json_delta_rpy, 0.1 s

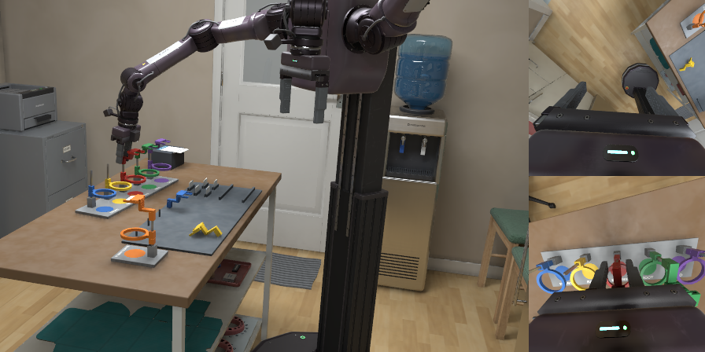R 492 -558 133, 10 -13 -99, -79 -61 0, 32. L 423 374 459, 0 0 -100, 0 -100 0, 110. Base. Camera 1132 1329 661, -53 -80 -28, -84 53 5

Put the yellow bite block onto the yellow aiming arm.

{"right": {"position": {"x": 0.0, "y": -0.4, "z": 14.8}}}
